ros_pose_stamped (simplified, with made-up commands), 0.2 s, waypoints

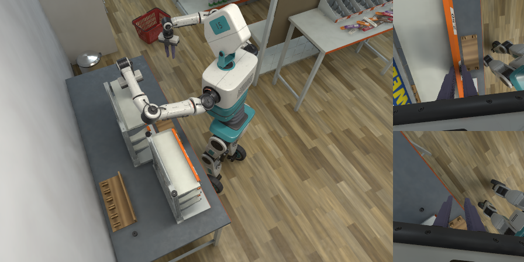R 542 -62 359, 0 -1 -100, -96 -27 0, 30. L 437 371 433, -4 -9 -99, -48 -87 10, 16. Base. Camera -486 1033 1709, 32 -43 -84, -81 -59 -1
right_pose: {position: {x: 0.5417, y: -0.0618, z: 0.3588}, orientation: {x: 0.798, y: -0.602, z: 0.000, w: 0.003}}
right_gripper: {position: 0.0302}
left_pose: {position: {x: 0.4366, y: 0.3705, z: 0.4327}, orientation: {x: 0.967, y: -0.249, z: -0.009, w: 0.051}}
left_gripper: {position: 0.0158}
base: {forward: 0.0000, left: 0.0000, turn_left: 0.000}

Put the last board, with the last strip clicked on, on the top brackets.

right_pose: {position: {x: 0.5414, y: -0.0621, z: 0.3588}, orientation: {x: 0.798, y: -0.602, z: 0.001, w: 0.003}}
left_pose: {position: {x: 0.4366, y: 0.3699, z: 0.4348}, orientation: {x: 0.967, y: -0.249, z: -0.009, w: 0.048}}
left_gripper: {position: 0.0001}
